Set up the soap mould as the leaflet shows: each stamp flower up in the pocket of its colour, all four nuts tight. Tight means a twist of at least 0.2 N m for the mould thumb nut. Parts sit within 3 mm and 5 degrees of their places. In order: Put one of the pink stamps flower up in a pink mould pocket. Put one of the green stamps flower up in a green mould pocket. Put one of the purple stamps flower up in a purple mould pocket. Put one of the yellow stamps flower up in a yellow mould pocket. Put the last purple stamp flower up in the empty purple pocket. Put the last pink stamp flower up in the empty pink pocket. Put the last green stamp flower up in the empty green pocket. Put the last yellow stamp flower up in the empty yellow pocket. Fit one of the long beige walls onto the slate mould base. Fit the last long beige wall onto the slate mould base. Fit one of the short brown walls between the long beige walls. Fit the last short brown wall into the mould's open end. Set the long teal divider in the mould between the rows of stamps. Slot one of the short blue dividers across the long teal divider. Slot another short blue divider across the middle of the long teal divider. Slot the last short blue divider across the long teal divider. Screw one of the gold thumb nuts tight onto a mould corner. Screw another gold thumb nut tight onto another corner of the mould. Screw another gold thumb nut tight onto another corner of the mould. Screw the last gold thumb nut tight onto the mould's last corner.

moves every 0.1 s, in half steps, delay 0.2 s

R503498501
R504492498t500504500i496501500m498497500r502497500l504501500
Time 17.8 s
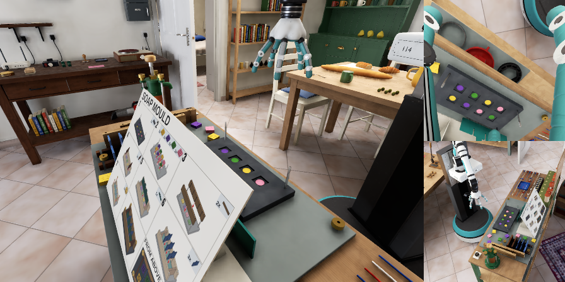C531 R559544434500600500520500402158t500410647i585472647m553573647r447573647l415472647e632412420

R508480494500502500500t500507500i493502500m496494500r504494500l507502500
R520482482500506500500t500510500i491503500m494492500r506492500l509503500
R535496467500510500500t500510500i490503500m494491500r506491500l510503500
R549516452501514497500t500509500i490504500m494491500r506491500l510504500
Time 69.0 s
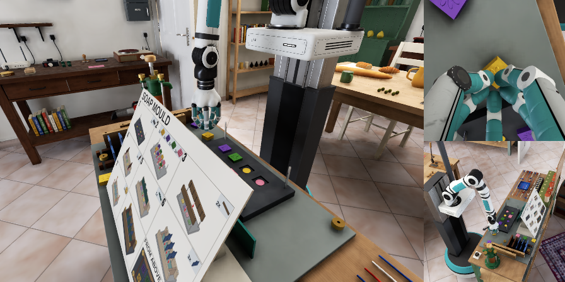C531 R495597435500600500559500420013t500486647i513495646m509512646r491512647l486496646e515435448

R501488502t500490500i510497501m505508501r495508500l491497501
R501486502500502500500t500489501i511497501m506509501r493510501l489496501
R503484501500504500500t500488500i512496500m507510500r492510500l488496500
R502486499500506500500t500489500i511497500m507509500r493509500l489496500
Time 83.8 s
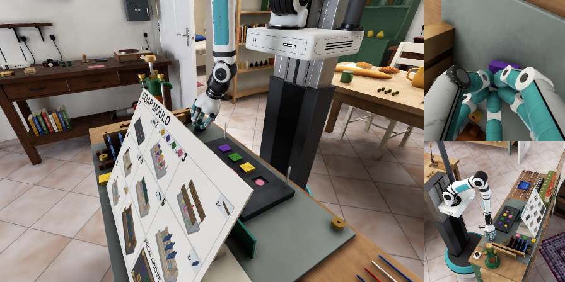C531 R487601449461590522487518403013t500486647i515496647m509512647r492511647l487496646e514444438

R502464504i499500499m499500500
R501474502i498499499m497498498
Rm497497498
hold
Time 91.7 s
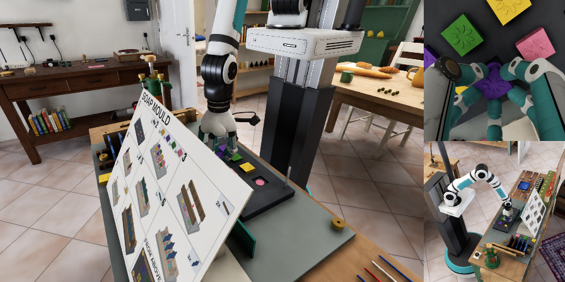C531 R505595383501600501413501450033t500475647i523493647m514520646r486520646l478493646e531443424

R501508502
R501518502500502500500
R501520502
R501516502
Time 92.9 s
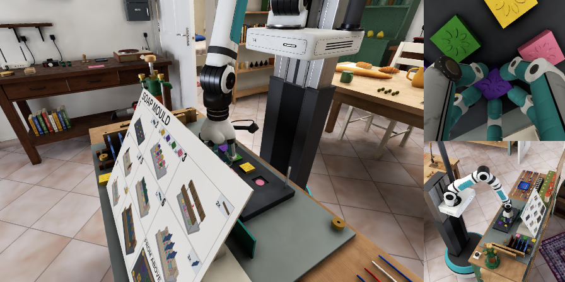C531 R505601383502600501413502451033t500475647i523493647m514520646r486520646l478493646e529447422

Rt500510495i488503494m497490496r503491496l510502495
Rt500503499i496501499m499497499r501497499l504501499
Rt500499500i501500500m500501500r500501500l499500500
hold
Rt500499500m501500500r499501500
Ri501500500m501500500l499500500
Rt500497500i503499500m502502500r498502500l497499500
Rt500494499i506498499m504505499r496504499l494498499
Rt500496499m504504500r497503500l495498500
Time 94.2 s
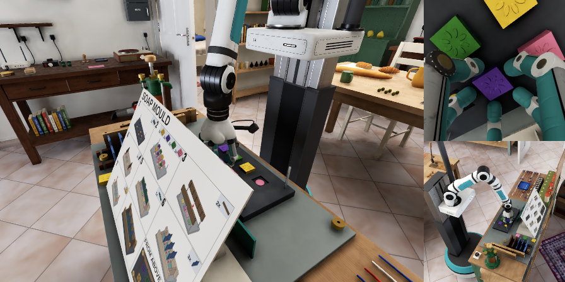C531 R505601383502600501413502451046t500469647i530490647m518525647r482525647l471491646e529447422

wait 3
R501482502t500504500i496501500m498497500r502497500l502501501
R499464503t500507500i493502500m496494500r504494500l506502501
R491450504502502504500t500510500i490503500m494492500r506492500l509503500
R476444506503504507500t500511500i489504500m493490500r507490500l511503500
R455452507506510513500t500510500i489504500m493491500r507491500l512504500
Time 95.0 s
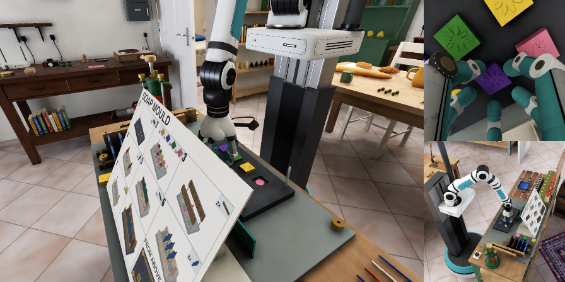C531 R504596383501600501413501451038t500474647i526492647m516522647r484522647l473491647e531443425

R432466511509514520500t500503499i494502498m497496498r503495498l506502498
R411482511511516526500t500501499i498500499m499499499r501498499l502501499
R398494513512518527500t500502500i498501500m499498500r501498500l502501500
R395504514511520530500t500503499i496501499m498497499r502497499l504501499
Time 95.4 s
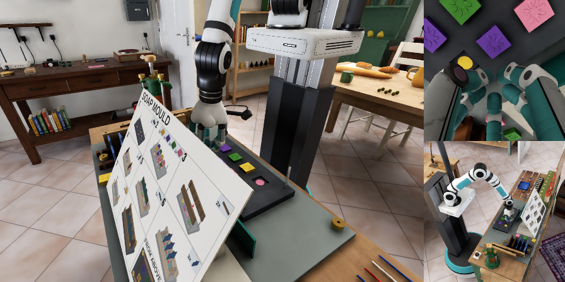C531 R492587385490599506409493458017t500483646i515495646m509513646r491513646l485495646e530440427

R395510516509518531500t500507497i491503495m494492495r506492495l510503495
R410514514509516529500t500501500i499500500m499499500r501499500l502500500
R426518511506514524500t500501500i498501499m499498499r501498499l502501499
R448518510504508518500t500498502i503499502m502502502r498502502l497499502
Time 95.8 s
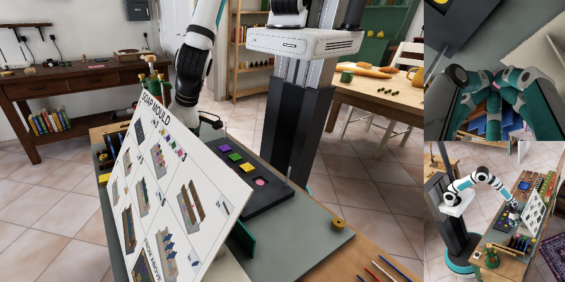C531 R469589388471594517408477470008t500487645i511496644m507510644r493509644l489496645e524448425

R467516510503504512500t500501500i499500500m500499500r501499500l501501500
R485508507t500504498i494502497m497495497r504495497l506502497
Rt500500501i501500501m500500501r500501501l499500501
Rt500499501
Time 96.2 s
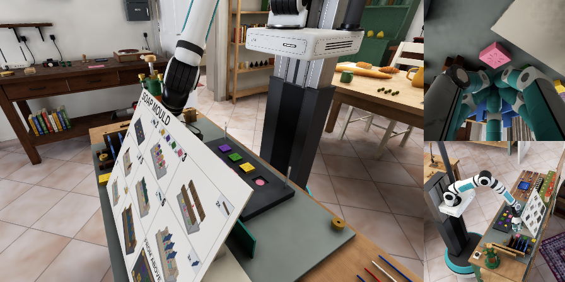C531 R458592390462590522409468474009t500487646i511496646m508510645r493510646l488496646e521454424

hold
R501502502l499500500
R494514505
R486528508
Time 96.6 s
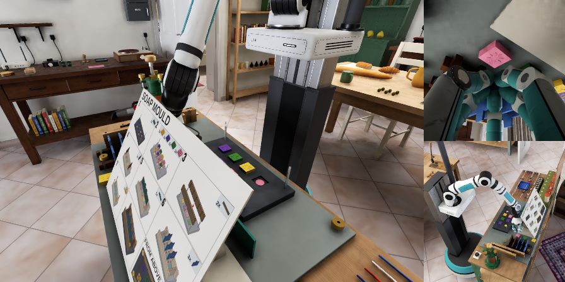C531 R458593390462590522409468474012t500486647i513496647m508511647r492511647l487496647e521454424

R483536510
R483536510
R491526509
R495512504
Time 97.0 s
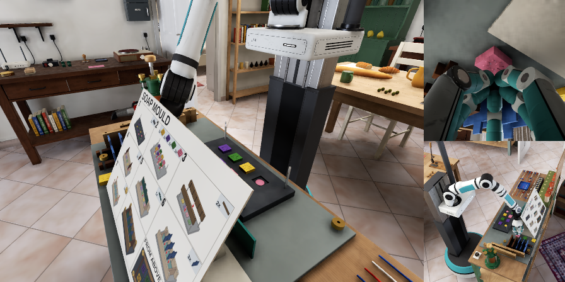C531 R454601391462590522409468474012t500486647i513496647m508511647r492511647l487496646e518461423

R499502503
Rt500499500
hold
hold
R505500506t500498501i501499500
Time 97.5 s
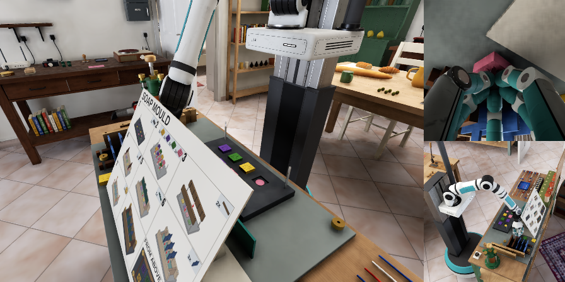C531 R454602391462590522409468474011t500487646i513496646m508511647r492511647l487496646e517462423

R513502510
R522502514
R528500518t500497502
R533500520t500496502
R536500517
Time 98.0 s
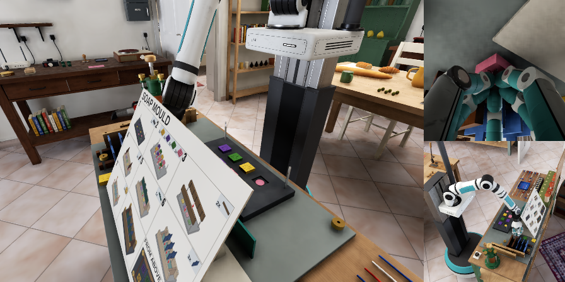C531 R457602393462590521409467474011t500488646i513496646m508511647r492511647l487496646e518460423

R536500508t500495502i502498501
R533500500
R526502499
R520500500t500495502
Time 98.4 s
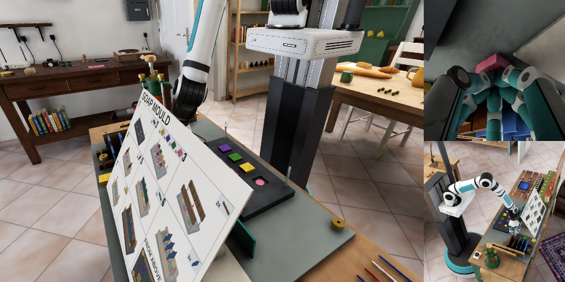C531 R464602395462590521409467474011t500487646i513496646m508511647r492511647l487496646e521457422

R512494501t500495503i502499502
R503486503t500495503
R501474502i500500501
R501464502t500501499i499501499
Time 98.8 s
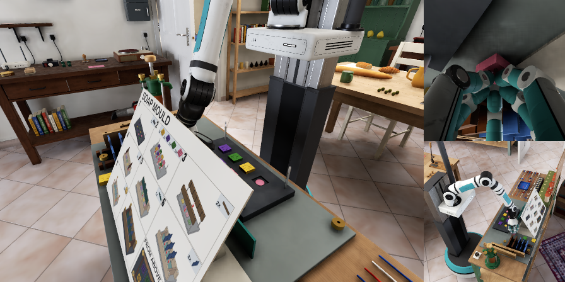C531 R468601395462590522409467474013t500484647i515495647m508511647r492511647l487496646e522456422

R502474504t500503498i498501499
Ri499501499
Rt500502499
hold
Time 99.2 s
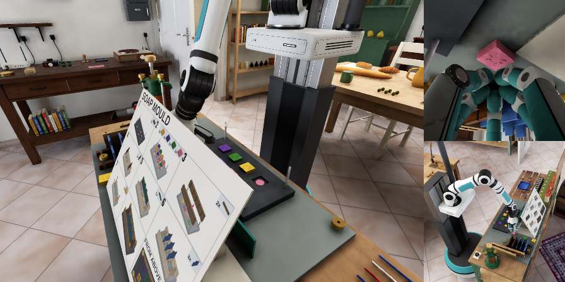C531 R468596395462590521409468474013t500484647i514495647m508511647r492511647l487496646e523452423

R501496502t500499500i502499500m501502500r498502500l498499500
R501488502t500495500i505498500m503505500r496505500l495498500
R501482502497502497500t500491500i508497500m505507500r495507500l492497500
R499484503493502490500t500489500i510497500m507509500r493509500l489496500
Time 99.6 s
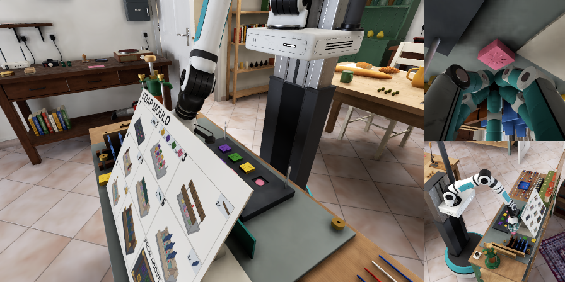C531 R468595395462590522409468474015t500484647i515495647m509512647r491513647l485495646e524452424

R500488504491504484500t500489500i512496500m507510500r493509500l488496500
R498492505487504480500t500489500i512496500m508510500r493510500l488496500
R500494504482504475500t500492500i509497500m506508500r494508500
R498498505483506472500
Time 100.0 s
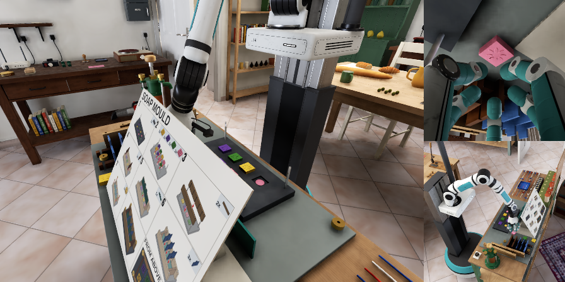C531 R468593395472595516405476479041t500471647i527491646m516523646r484522646l473491646e521448428

R498500505483506472500
R499502503485504476500
R499502503487504480500
R501504502491502484500
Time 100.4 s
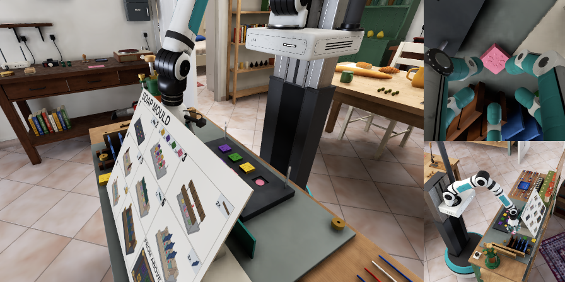C531 R468594395493600504401494485052t500466647i532490646m520527646r480528646l468490646e516448433

R499504503493502490500
hold
R502498504499500498500
hold
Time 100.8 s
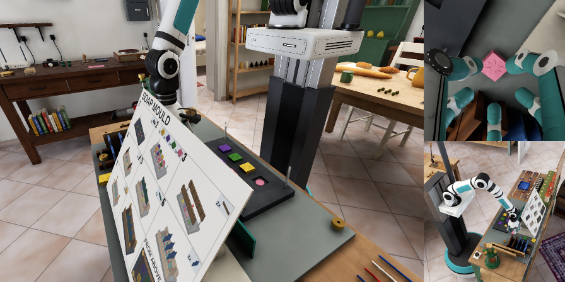C531 R468595395499600500401499486052t500466647i532490646m520528646r480528646l468490646e513449435

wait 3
R499512503
R499528503
R501538502
R501538502
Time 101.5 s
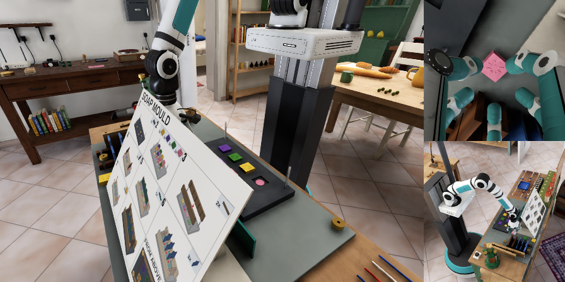C531 R468598395500600500401500486052t500466647i532490646m520528646r480528646l468490646e512452434

R502530504
R502518504
R501508502
hold
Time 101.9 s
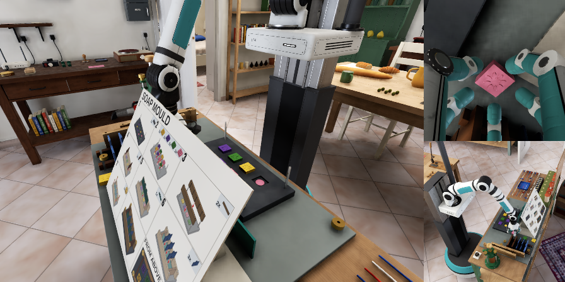C531 R468605395500600500401500486052t500466647i532490646m520528646r480528646l468490646e510457433

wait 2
Rt500503500i497501500m498498500r502498500l502501500
Rt500507500i494502500m496495500r504495500l506502500
Rt500510500i491503500m494492500r506492500l509503500
Rt500511500i489504500m493491500r507491500l510503500
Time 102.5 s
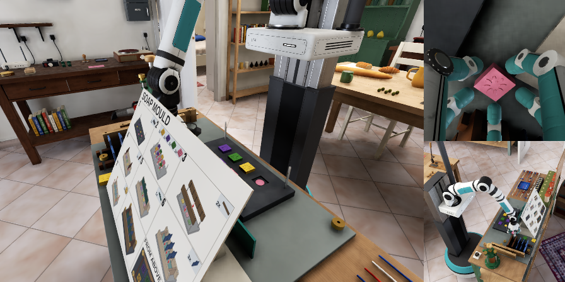C531 R468605395500600500401500486048t500469647i530490646m519526646r481526646l470490646e510457432

Rt500502499i497501499m498497499r502498499l502501499
Rt500504497i493502496m496495496r504494496l505502497
Rt500508495i488504493m494492494r508489493l509503494
Rt500509496i487504494m494491495l510503495
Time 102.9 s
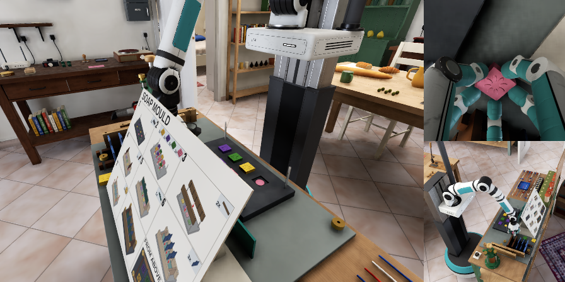C531 R468605395500600500401500486036t500475647i525492647m515521647r484522647l476492646e510457432

Rm495492496
hold
Ri488504494l508501497
Rr508493496
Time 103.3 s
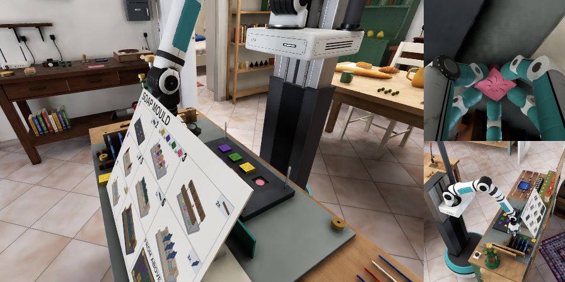C531 R468605395500600500401500486033t500476646i524492646m514519645r484520646l478494644e510457432

hold
Ri487504494r509495496l508499497
hold
hold
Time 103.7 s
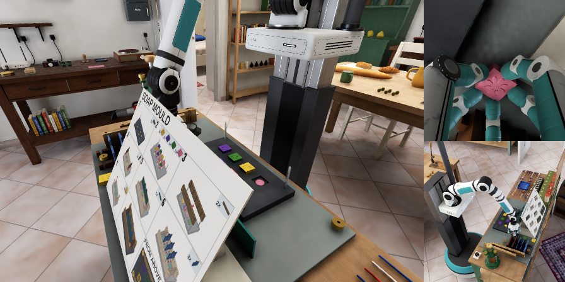C531 R468605395500600500401500486032t500476646i524492646m514519645r484519645l478494645e510457432

R501482502
R503464501
R508442499
R518426496r510496496l508498497
R534422489500498500500
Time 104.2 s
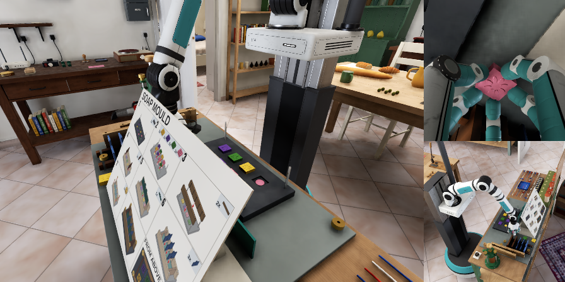C531 R469598394500600500401500486032t500476646i524492646m514519645r485519645l478494645e513451434

R554430478500496500500
R577446467502496499500
R596462459499496498500
R607482454499494498500
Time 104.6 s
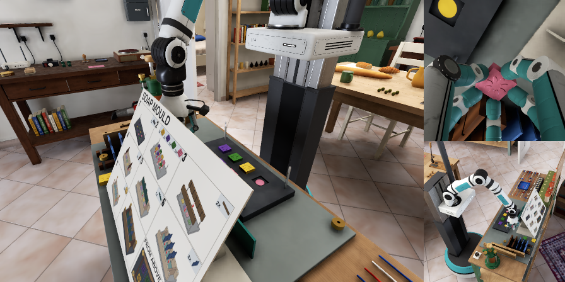C531 R477584390499600500401499484032t500476646i524492646m514519645r485519645l478494645e523439434

R612496452499494498500i486503493r510496495l508497497
R616506450499494498500
R616514450500494500500
R612522452500494500500t500508496r510497496l508496497
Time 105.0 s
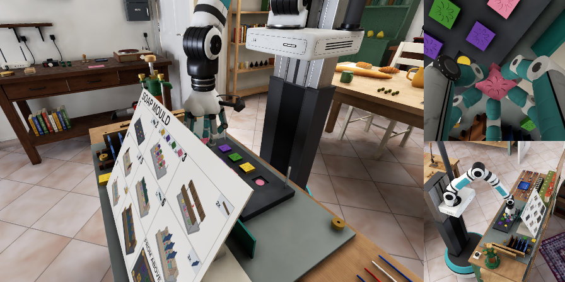C531 R504582378500600500402500480032t500476646i524492646m514519645r485519645l478493645e535435428

R607528456499494498500
R590534462497494499500
R570538471497496499500
R543536483
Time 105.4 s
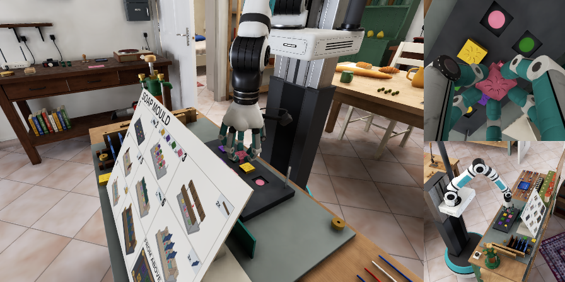C531 R527588368499600500403499475032t500476646i524492646m515519645r485519645l478493645e546439419

R521530493
R506516499r510498497l508495498
hold
hold
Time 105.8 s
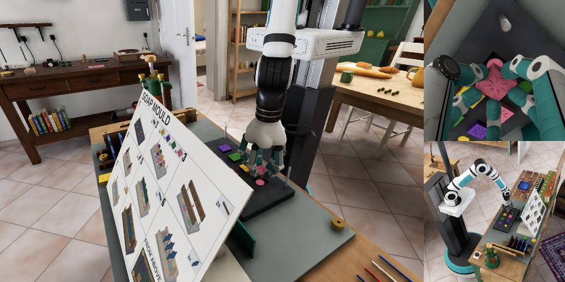C531 R533595365500600500403500475032t500476646i524492646m515519645r485519645l478493645e549444415

hold
R501508502
R502518504500502500500
R502520504
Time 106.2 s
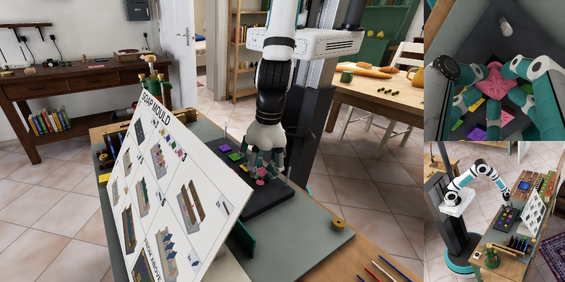C531 R533596365500600499403500475032t500476646i524492646m515519645r485519645l478493645e549445415

R499518503
R499512503
R501506502
R502504504
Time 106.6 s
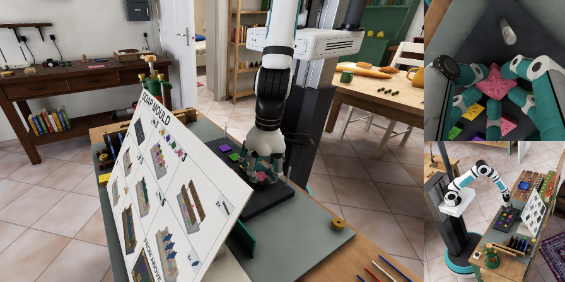C531 R533600365500600500403500475032t500476646i524492646m515519645r485519645l478493645e548448413

R502504504
hold
hold
hold
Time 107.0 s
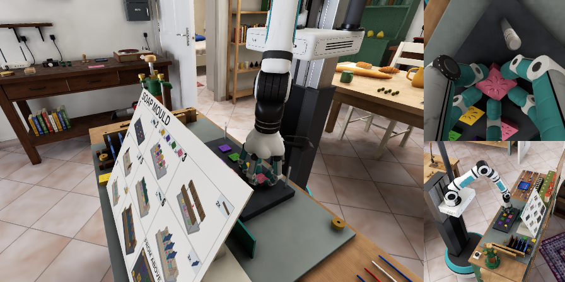C531 R533601365500600499403500475032t500476646i524492646m515519645r485519645l478493645e548449412

Rt500504498i492502496m497496498r505499498l504498498
Rt500499500i499500500m500499500r500499500l501500500
Ri501500500m500501500r500501500l499500500
Rm500501500r500501500l499499500
Rt500499500m500501500r500502500l499499500
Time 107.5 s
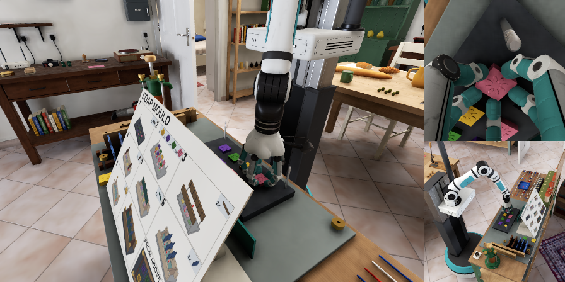C531 R533601365500600499403500475035t500475646i526491646m515520646r484519646l477494645e548449412

Ri501500500m501501500r500502500l499499500
Rt500497500i502499500m502502500r498503500l497498500
Ri503499500
Ri502499500m501501500r499502500l497499500
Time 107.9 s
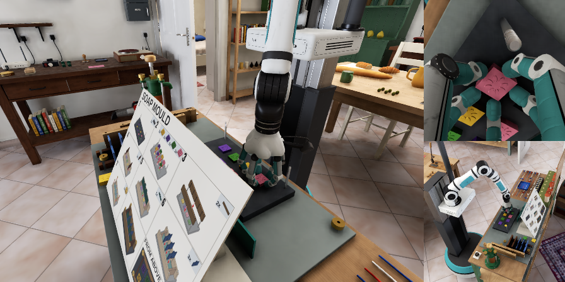C531 R533601365500600499403500475039t500473646i527491646m517522646r483522646l475492645e548449412

Rt500498500i501500500m501502500l497499501
Rr500502501
Rt500498501m501502501r499502501l498499501
Rl498499501
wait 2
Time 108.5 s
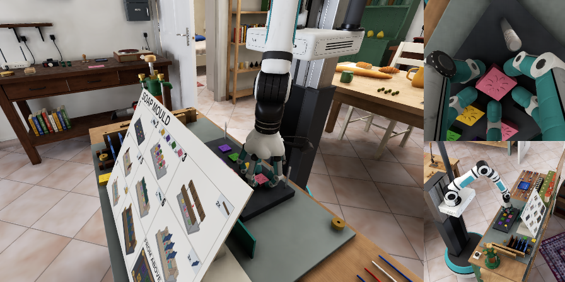C531 R533601365500600499403500475045t500469647i529490646m518525647r482525646l471491647e548449412

hold
R501480502t500504500i497501500m497497500r502497500l503501500
R497460503t500507500i494502500m495494500r504495500l506502500
R488440508501500506500t500510500i491503500m494492500r506492500l510503500
R472432517501498513500t500511500i489504500m493491500r507491500l511504500
R445434529501498517500t500506500i489504500r507490500l511504500
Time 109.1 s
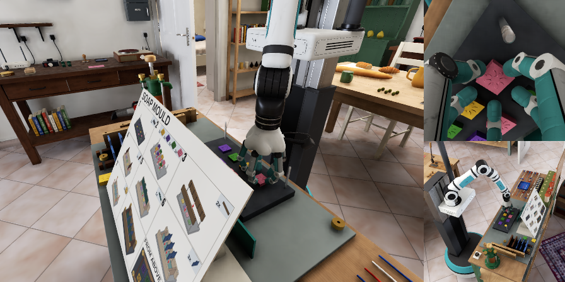C531 R533596365499600499403499475037t500474647i526492647m516521647r484522647l474492647e549443416

R420446542503500521500t500506500i495502500m496495500r503495500l505502500
R404464550504500523500t500504499i495501499m497496499r503496499l505501499
R394480552504500524500t500505498i495501497m496494497r503496497l506502497
R391494551505498526500t500502500i498500500m499498500r501498500l502501500
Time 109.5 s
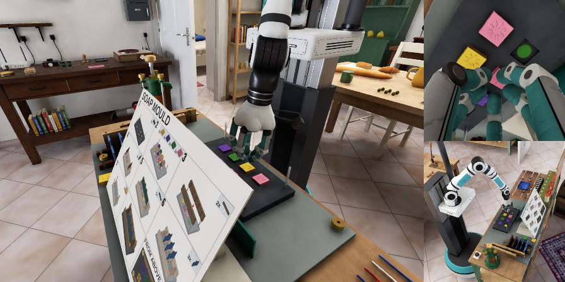C531 R519583372486599500404487474018t500483647i516495647m510514647r490513647l484495647e546434424

R392504548505496526500t500502499i497501498m498497498r502498498l503501498
R392512542505494526500t500505498i494502497m496495497r504494497l506502497
R389518537507490525500t500500501i500500501m500501501r500500501l499500501
R388524528509488525500t500499501
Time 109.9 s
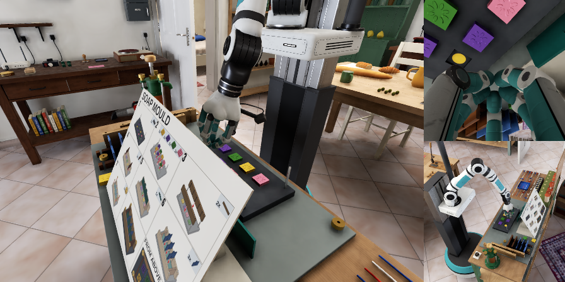C531 R491583384466594503410469471009t500487646i512496645m507510645r493510645l489496645e538435427

R386530520510486526500
R385532508513482529500m501501500
R386532494518480529500
R401528481519480527500
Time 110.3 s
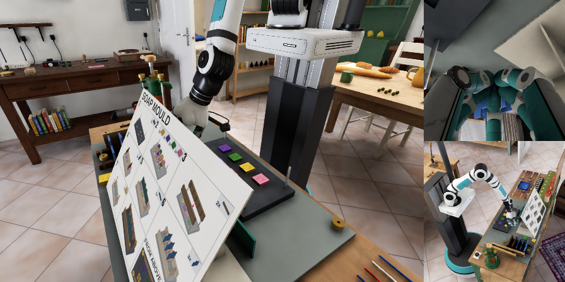C531 R469588388452587506419457461012t500486647i513495647m508511647r492511647l487496647e527446425

R422522472515482524500
R448514473513486520500
R469508481510490517500
R486504489
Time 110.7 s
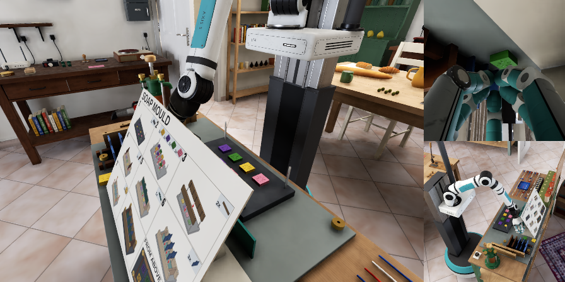C531 R448593383435575509435450443012t500486647i513495647m508512646r492511647l487496647e521460421

hold
hold
hold
R491510504
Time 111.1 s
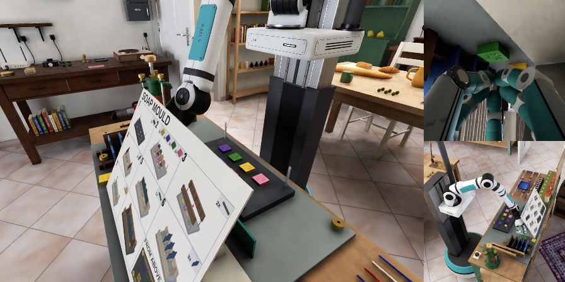C531 R446594381431572509438448441012t500486647i513495647m508512646r492511647l487496647e521462420

R478522505
R470530507
R470530507
R481522506
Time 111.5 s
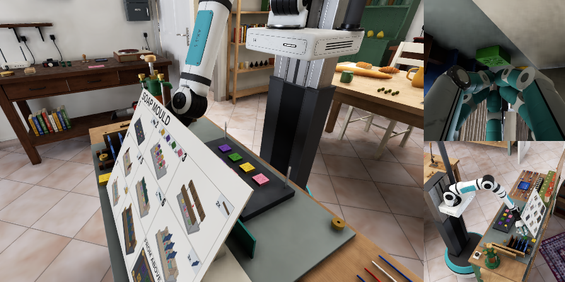C531 R441598382431572509438448441012t500486647i513495647m508512646r492511647l487496647e519467420

R491508504
hold
R499500503t500499500i502499500
hold
